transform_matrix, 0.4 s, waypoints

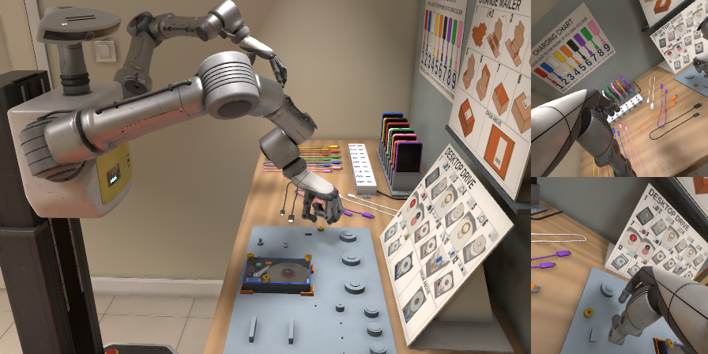R 635 24 60, 2 -2 -100, 95 -31 2, 13, tips 16 30 122, 18 72 124, 7 47 80, -11 43 71. L 451 419 336, 0 0 -100, -100 0 0, 104, tips 9 10 133, 25 -112 135, 6 -113 135, -11 -113 131. Base. Camera 605 -1133 662, -9 92 -38, 100 9 -2
right matrix: 0.306 0.952 0.019 0.635 0.952 -0.306 -0.016 0.024 -0.009 0.023 -1.000 0.060; gripper: 0.013; thumb: 0.016 0.030 0.122; index: 0.018 0.072 0.124; middle: 0.007 0.047 0.080; ring: -0.011 0.043 0.071
left matrix: 0.000 -1.000 0.003 0.451 -1.000 0.000 -0.003 0.419 0.003 -0.003 -1.000 0.336; gripper: 0.104; thumb: 0.009 0.010 0.133; index: 0.025 -0.112 0.135; middle: 0.006 -0.113 0.135; ring: -0.011 -0.113 0.131
base: 0.000 0.000 0.000

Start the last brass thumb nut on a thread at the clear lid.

right matrix: -0.411 0.912 0.018 0.640 0.912 0.411 0.009 0.052 0.001 0.021 -1.000 0.050; index: 0.017 0.072 0.123
left matrix: 0.001 -1.000 0.004 0.451 -1.000 -0.001 -0.001 0.419 0.001 -0.004 -1.000 0.335
